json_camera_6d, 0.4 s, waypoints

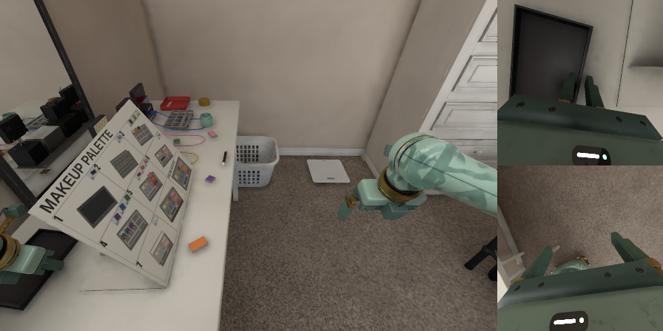R 274 113 543, 0 58 81, 100 -1 1, 110. L -458 231 547, 4 51 86, 99 9 -9, 20. Base. Camera 542, 0 -78 -62
{"right": {"position": [0.274, 0.113, 0.543], "rotation": [-0.012, -0.813, 0.582, 1.000, -0.008, 0.010], "gripper": 0.110}, "left": {"position": [-0.458, 0.231, 0.547], "rotation": [0.123, -0.857, 0.501, 0.992, 0.087, -0.093], "gripper": 0.020}, "base": [0.000, 0.000, 0.000]}

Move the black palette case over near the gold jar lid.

{"right": {"position": [0.274, 0.113, 0.543], "rotation": [-0.012, -0.813, 0.583, 1.000, -0.008, 0.010], "gripper": 0.110}, "left": {"position": [-0.458, 0.229, 0.547], "rotation": [0.123, -0.855, 0.504, 0.992, 0.087, -0.094], "gripper": 0.000}, "base": [0.000, 0.000, 0.000]}
